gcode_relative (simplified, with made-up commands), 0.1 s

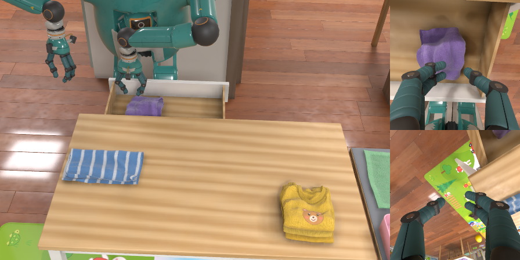R 399 -241 919, 20 0 -98, 49 87 10, 37, tips 0 -28 146, 12 27 147, -12 26 147. L 321 -4 802, 1 1 -100, -1 -100 -1, 32, tips 0 25 145, 12 -24 146, -12 -24 146. Base. Camera 1812 271 1993, -73 -1 -68, -4 100 2

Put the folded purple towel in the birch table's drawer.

T1 G91 G1 X0.0 Y0.0 Z0.0 A0.0 B0.0 C0.0 S37.7
T2 G91 G1 X-0.1 Y0.4 Z-0.3 A0.0 B0.0 C0.3 S33.5
T2 M100 (thumb) 0.0 2.6 0.0
T2 M100 (index) 0.0 -2.6 0.0
T2 M100 (middle) 0.0 -2.2 0.0
